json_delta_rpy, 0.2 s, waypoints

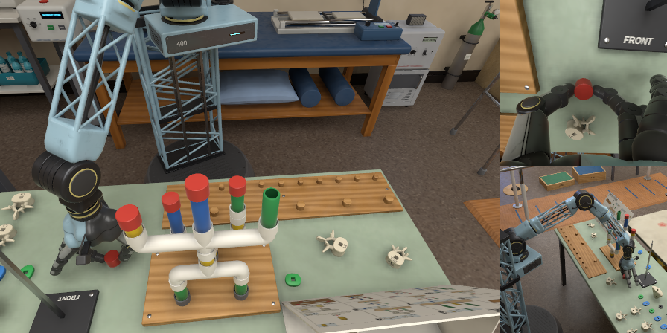R 664 -450 753, 0 -1 -100, -38 -92 1, 28, tips 0 -27 175, 30 116 164, 0 25 178, -30 117 164. Base. Camera 1156 -356 1421, -63 37 -69, 49 87 2

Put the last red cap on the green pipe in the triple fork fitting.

{"arm": {"position": {"x": -0.6, "y": 0.6, "z": 34.8}, "grip": 0.09, "thumb": {"thumb_x": 0.0, "thumb_y": 10.5, "thumb_z": -2.7}, "index": {"index_x": 0.0, "index_y": -8.0, "index_z": 5.0}, "middle": {"middle_x": 0.0, "middle_y": -15.8, "middle_z": -4.8}, "ring": {"ring_x": 0.0, "ring_y": -8.0, "ring_z": 6.0}}, "base": {"forward": 0.2, "left": 0.0, "turn_left": 0.0}}
